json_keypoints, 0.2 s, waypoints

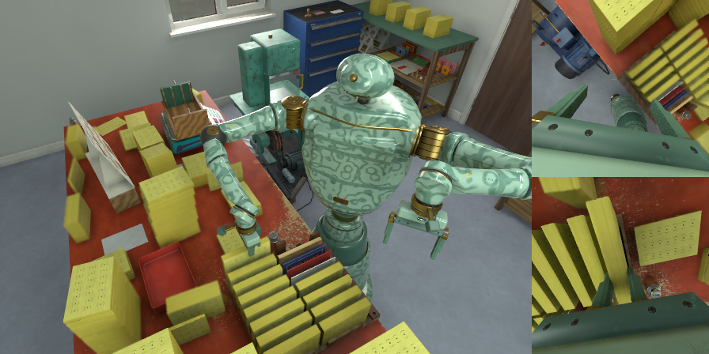R 461 -236 174, 1 0 -100, -61 -79 -1, 25. L 408 246 412, 24 0 -97, 1 -100 0, 110. Base. Camera 1023 156 1156, -64 -35 -68, -44 89 -4
{"right": {"points": [459.7, -235.8, 293.9, 474.6, -218.1, 174.1, 447.5, -253.5, 173.8]}, "left": {"points": [378.2, 245.8, 528.7, 408.3, 180.8, 412.5, 406.7, 310.8, 412.2]}, "base": [0.0, 0.0, 0.000]}

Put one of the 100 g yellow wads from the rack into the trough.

{"right": {"points": [460.3, -235.7, 344.0, 474.3, -219.1, 224.1, 448.8, -252.4, 223.9]}, "left": {"points": [378.2, 245.9, 528.7, 408.3, 181.0, 412.5, 406.7, 310.9, 412.1]}, "base": [0.1, 0.0, 0.000]}
